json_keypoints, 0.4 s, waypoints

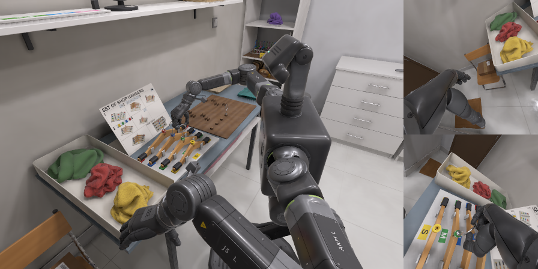R 468 -292 172, -1 0 -100, 63 78 -1, 10, tips 17 29 106, 18 65 108, 6 44 74, -10 40 66, -21 39 60. L 355 382 294, 0 0 -100, -100 0 0, 96, tips 15 12 123, 21 -106 124, 4 -106 125, -13 -107 122, -28 -104 102. Base. Camera 186 653 806, 15 -81 -57, -98 -18 0
{"right": {"points": [468.3, -291.1, 292.0, 458.2, -303.3, 172.1, 477.1, -280.1, 171.9], "thumb": [17.1, 29.2, 106.4], "index": [17.5, 64.6, 108.1], "middle": [6.0, 43.6, 74.4], "ring": [-9.6, 39.9, 66.1], "little": [-20.9, 39.2, 59.9]}, "left": {"points": [354.9, 382.0, 414.0, 296.6, 381.6, 294.1, 412.6, 381.7, 293.8], "thumb": [15.1, 12.0, 123.1], "index": [21.1, -105.7, 124.2], "middle": [4.0, -106.2, 125.3], "ring": [-12.5, -106.9, 121.5], "little": [-28.1, -104.4, 102.2]}, "base": [0.0, 0.0, 0.000]}

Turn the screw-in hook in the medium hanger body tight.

{"right": {"points": [466.4, -291.9, 292.2, 451.8, -296.4, 172.3, 480.5, -288.8, 172.2], "thumb": [17.5, 29.2, 106.4], "index": [16.7, 64.6, 107.7], "middle": [6.0, 43.7, 74.5], "little": [-20.6, 39.2, 60.0]}, "left": {"points": [355.4, 382.1, 413.9, 297.1, 381.7, 294.1, 413.1, 381.7, 293.7]}, "base": [0.0, -0.2, 0.000]}
